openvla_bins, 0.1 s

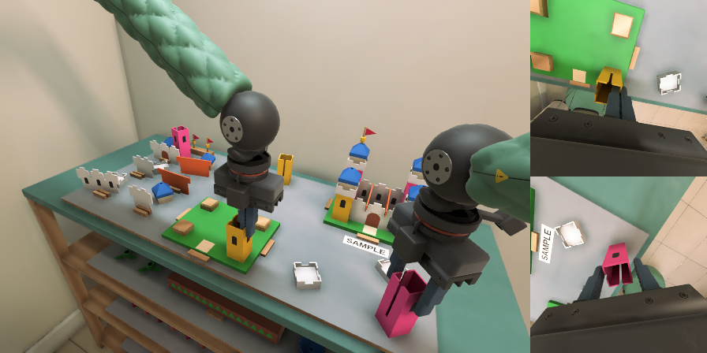R 213 166 405, -5 86 51, 23 51 -83, 53. L -33 98 511, -5 86 51, 90 26 -36, 1. Base. Camera 441, 5 -86 -51

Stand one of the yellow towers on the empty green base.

128 128 128 128 128 128 92 128 128 128 128 128 128 29 128 128 128
